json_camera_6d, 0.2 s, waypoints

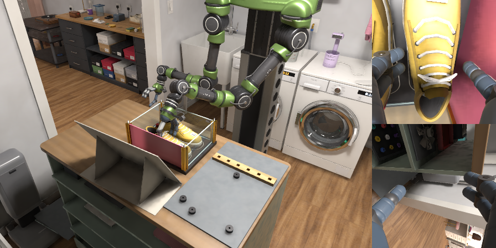R -263 -162 1955, -58 75 -32, -30 -56 -77, 80, tips 0 -49 146, 12 48 147, -12 48 147. L -91 56 1349, -9 90 44, -56 31 -77, 81, tips 0 50 146, 12 -48 147, -12 -49 147. Base. Camera 1748, 0 -83 -55
{"right": {"position": [-0.263, -0.162, 1.955], "rotation": [0.758, 0.347, -0.553, -0.305, -0.561, -0.770], "gripper": 0.080, "thumb": [0.000, -0.049, 0.146], "index": [0.012, 0.048, 0.147], "middle": [-0.012, 0.048, 0.147]}, "left": {"position": [-0.091, 0.056, 1.349], "rotation": [0.822, 0.317, -0.473, -0.562, 0.313, -0.766], "gripper": 0.081, "thumb": [0.000, 0.050, 0.146], "index": [0.012, -0.048, 0.147], "middle": [-0.012, -0.049, 0.147]}, "base": [0.000, 0.000, 0.000]}

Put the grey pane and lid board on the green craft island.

{"right": {"position": [-0.263, -0.163, 1.955], "rotation": [0.757, 0.347, -0.554, -0.306, -0.560, -0.770], "gripper": 0.080, "thumb": [0.000, -0.049, 0.146], "index": [0.012, 0.049, 0.147], "middle": [-0.012, 0.048, 0.147]}, "left": {"position": [-0.092, 0.021, 1.326], "rotation": [0.822, 0.317, -0.473, -0.562, 0.314, -0.765], "gripper": 0.082, "thumb": [0.000, 0.051, 0.145], "index": [0.012, -0.049, 0.147], "middle": [-0.012, -0.049, 0.147]}, "base": [0.000, 0.000, 0.000]}
